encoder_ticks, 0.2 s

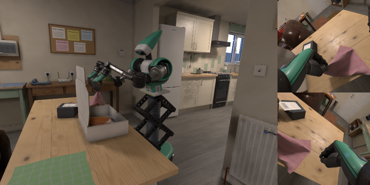R joints 47 35 -18 111 40 -102 30, 537 -216 952, -11 8 -99, 99 1 -11, 0, tips 14 43 124, 22 51 126, 4 51 125, -12 51 122, -28 53 109. L joints 83 24 -69 100 50 -90 67, 538 -6 950, -11 -8 -99, -99 2 10, 0, tips 15 -38 125, 21 -51 126, 4 -50 125, -13 -47 122, -28 -49 110. Torso joints 219. Base. Camera 841 1266 1205, -47 -86 -21, -88 47 3
2579,2441,1839,3309,2499,891,2390,0,14,43,124,22,51,126,4,51,125,-12,51,122,-28,53,109,2989,2326,1265,3183,2617,1020,2811,0,15,-38,125,21,-51,126,4,-50,125,-13,-47,122,-28,-49,110,219,0,0,2048

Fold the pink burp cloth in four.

2594,2429,1828,3324,2506,855,2408,0,15,47,122,22,50,125,4,49,125,-12,51,122,-28,53,109,2988,2349,1280,3213,2641,995,2812,0,20,-76,104,19,-29,115,5,-41,119,-13,-47,122,-28,-50,109,219,0,0,2048
